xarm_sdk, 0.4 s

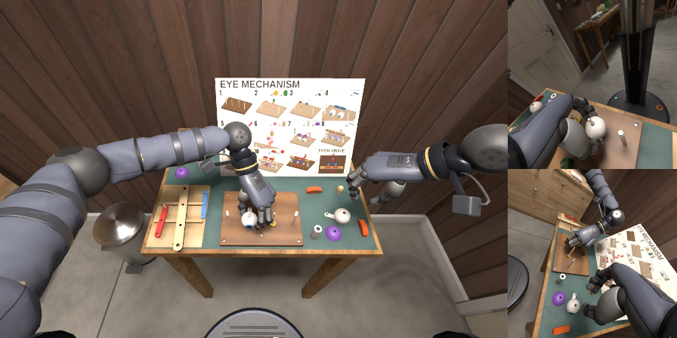R 388 -249 1034, 0 0 -100, 49 87 0, 24, tips 15 27 124, 23 66 126, 7 67 125, -10 40 66, -22 39 60. L 396 10 910, -19 18 -96, 68 74 0, 36, tips 15 -21 124, 24 -73 125, 6 -71 126, -10 -43 56, -22 -42 51. Base. Head 0 52. Camera 125 0 1471, 61 0 -79, 0 -100 0
right.set_servo_cartesian([388.1, -248.8, 1033.6, -180.0, -0.1, 150.8])
right.set_gripper_position(213)
right.move_thumb(15.2, 27.4, 124.2)
right.move_index(23.4, 66.3, 125.7)
right.move_middle(6.6, 66.6, 125.4)
right.move_ring(-9.6, 39.9, 65.8)
right.move_little(-21.5, 39.4, 59.5)
left.set_servo_cartesian([395.6, 9.9, 909.7, 179.8, -15.4, 137.4])
left.set_gripper_position(322)
left.move_thumb(14.9, -20.8, 124.3)
left.move_index(23.5, -72.9, 125.2)
left.move_middle(6.0, -71.3, 125.5)
left.move_ring(-9.8, -43.1, 55.9)
left.move_little(-21.6, -41.6, 50.7)
base.move(0.0, 0.0, 0.0)
head.move(0.1, 52.1)

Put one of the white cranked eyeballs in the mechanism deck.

right.set_servo_cartesian([399.9, -249.2, 1005.8, -178.1, -5.4, 169.3])
right.set_gripper_position(453)
right.move_thumb(15.1, 14.1, 124.2)
right.move_index(23.4, 79.6, 125.7)
right.move_middle(6.6, 80.3, 125.3)
right.move_ring(-9.6, 39.8, 65.8)
right.move_little(-21.5, 39.5, 59.3)
left.set_servo_cartesian([395.8, 9.9, 910.0, 179.9, -15.4, 137.4])
left.set_gripper_position(368)
left.move_thumb(14.8, -17.3, 124.5)
left.move_index(23.6, -76.0, 125.3)
left.move_middle(6.0, -74.2, 125.6)
left.move_ring(-9.9, -43.4, 55.7)
left.move_little(-20.9, -40.8, 51.4)
head.move(0.0, 52.0)
